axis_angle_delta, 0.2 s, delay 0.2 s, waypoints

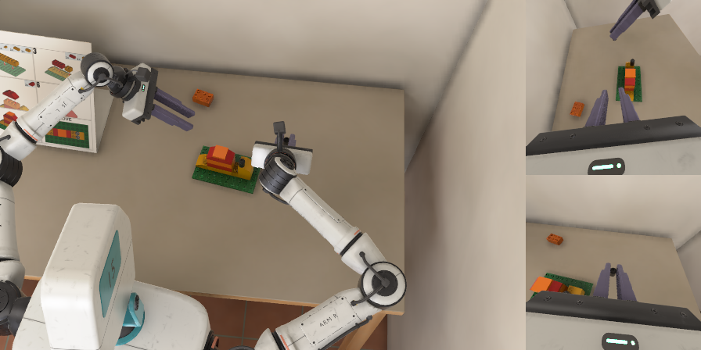R 619 -198 122, 72 6 -69, 9 -100 1, 14. L 604 44 134, 12 -69 -71, -98 -18 0, 26. Base. Camera -165 -304 1520, 43 9 -90, 24 -97 2

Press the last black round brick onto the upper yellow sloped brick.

right position: -2.4 5.1 1.0; rotation: 0.07 0.08 -0.99 3.2; gripper: 0.0
left position: 0.0 0.0 0.0; rotation: 0.35 0.24 -0.91 0.5
base: 0.0 0.0 0.0
